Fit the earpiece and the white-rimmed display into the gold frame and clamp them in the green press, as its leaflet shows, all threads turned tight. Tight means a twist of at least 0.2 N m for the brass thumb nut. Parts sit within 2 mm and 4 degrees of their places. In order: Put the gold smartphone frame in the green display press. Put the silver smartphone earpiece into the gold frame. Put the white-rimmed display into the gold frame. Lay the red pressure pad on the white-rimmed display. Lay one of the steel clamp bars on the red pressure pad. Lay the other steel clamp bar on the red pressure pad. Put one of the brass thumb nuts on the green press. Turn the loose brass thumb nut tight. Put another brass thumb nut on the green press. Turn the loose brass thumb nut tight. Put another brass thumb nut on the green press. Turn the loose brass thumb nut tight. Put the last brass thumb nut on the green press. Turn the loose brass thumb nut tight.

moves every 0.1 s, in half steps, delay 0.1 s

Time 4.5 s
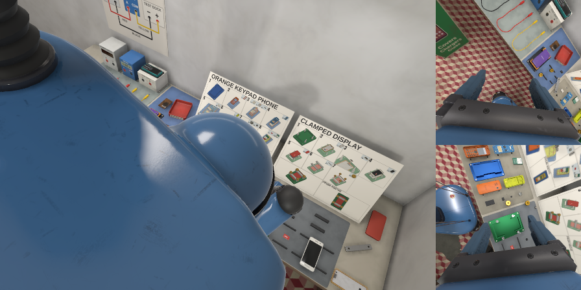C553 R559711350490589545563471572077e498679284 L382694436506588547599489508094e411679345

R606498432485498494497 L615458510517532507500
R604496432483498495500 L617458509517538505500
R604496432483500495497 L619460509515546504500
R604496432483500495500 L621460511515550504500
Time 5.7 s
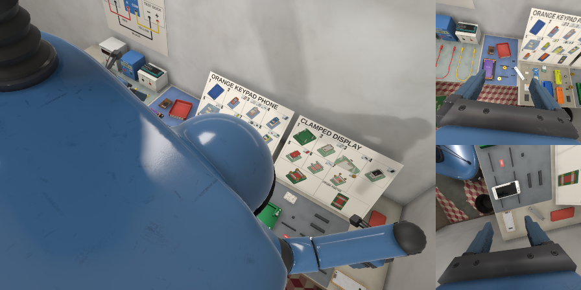C553 R628709304497600509557494582068e551666292 L436678439539577551579500439094e412679344

R577500451485496494500
R551504467489498496500
R527504481493498497500
R513502494
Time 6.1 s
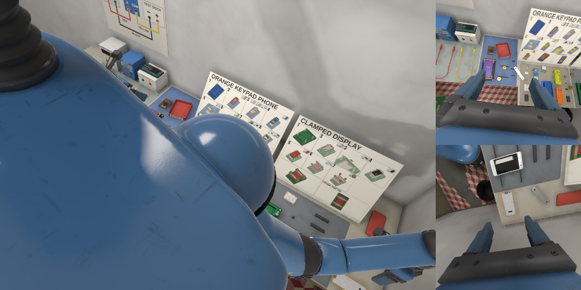C553 R640710295499600501555500584068e561660291 L437678439539577551579500439094e412679344

R506500499
hold
hold
hold
R500502500
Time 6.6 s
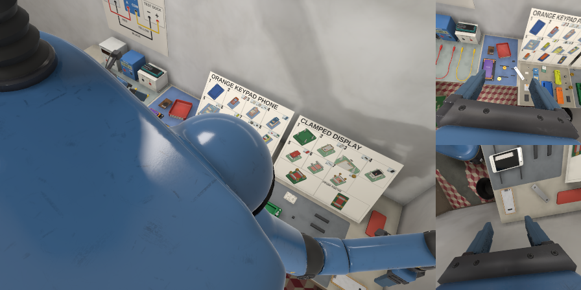C553 R640711295500600500555500584068e561659291 L436678439539577551580500439094e411679344

R500506500e498508500 L500506498e500506500
R498516500e498518500 L500518498e500518500
R498528500e498530500 L500528500e500528500
R500538500e500536500 L500538502e500536500
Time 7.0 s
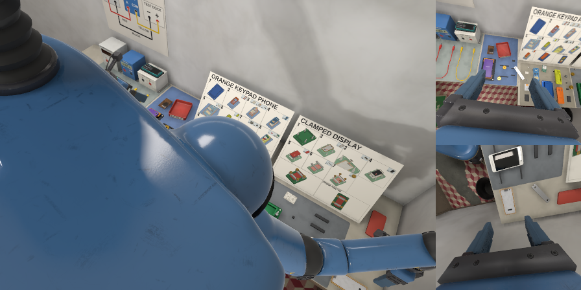C553 R640713295500600500555500584068e561663291 L436681439539577551580500439094e412683344

R500546500e500540500 L500546500e499540496
R502548500e500542500 L500548500e499540494
R500546500e500540500 L500546500e499540496
R500538500e500540500 L500538500e500540500
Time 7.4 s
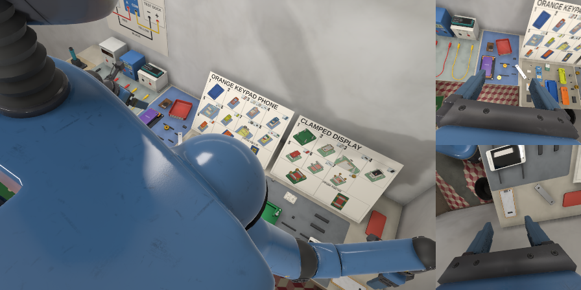C553 R640724295500600500555500584068e561672291 L436691439539577551580500439094e411692343

R500536500e500540500 L500536500e500540502
R500538500e500540500 L500538500e500540500
R500540500e498540500 L500540500e500540500
R500540500e498540500 L500540500e500540500
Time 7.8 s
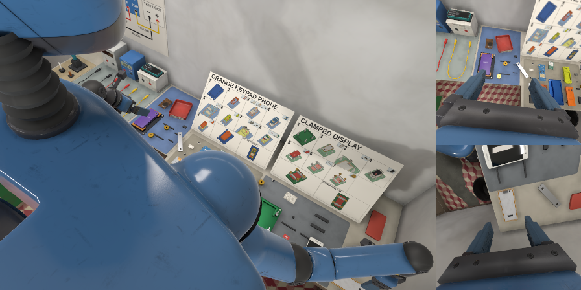C553 R640733295500600500555500584068e561681291 L436700439539577551580500439094e411701343

R500540500e498540500 L500540498e500540500
R500538500e500540500 L500538498e500540500
R500540500e500540500 L498538500e500540500
R500538500e498540500 L498540500e500540502
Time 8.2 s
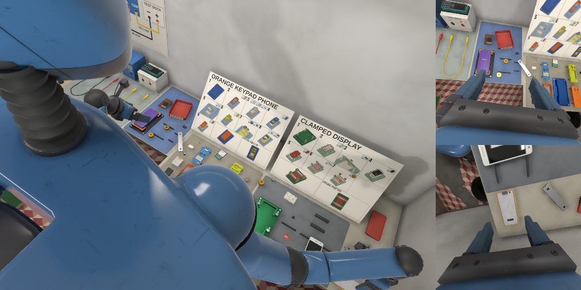C553 R640742295500600500555500584068e561690291 L436709439539577551580500439094e411710343

R498538500e498542500 L500540500e500540502
R500538500e498542500 L500538500e500540502
R500536500e500540500 L500534500e501540504
R500526500e500540500 L500526500e500540510
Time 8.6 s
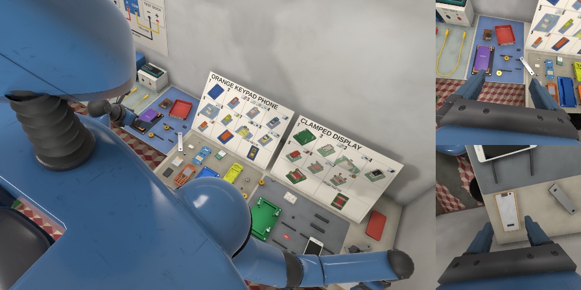C553 R640751295500600500555500584068e561699291 L436718439539577551580500439094e411719343

R500514500e500526500 L500514500e499526508
hold
hold
hold
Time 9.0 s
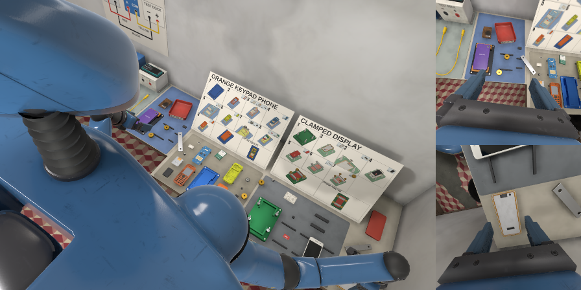C553 R640753295500600500555500584068e561702291 L436720439539576551580500439094e412723344

hold
hold
R500514498
R498522498
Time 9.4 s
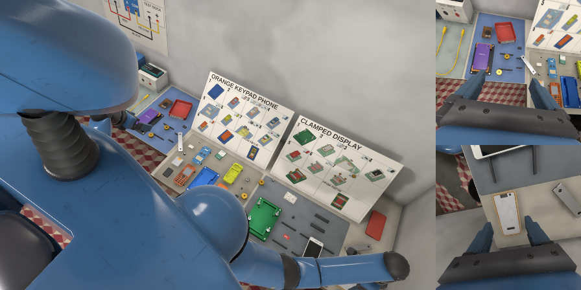C553 R640754295500600500555500584068e561702291 L436721439539577551580500439094e411723344

R498516498
hold
hold
hold
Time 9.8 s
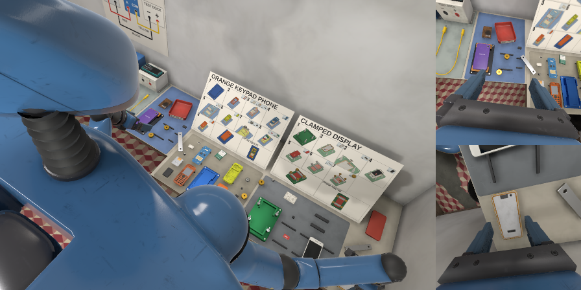C553 R640757295500600500555500584068e561703291 L436721439539577551580500439094e411723344

R500510500
R500522502500500498500
R500532502
R500536500
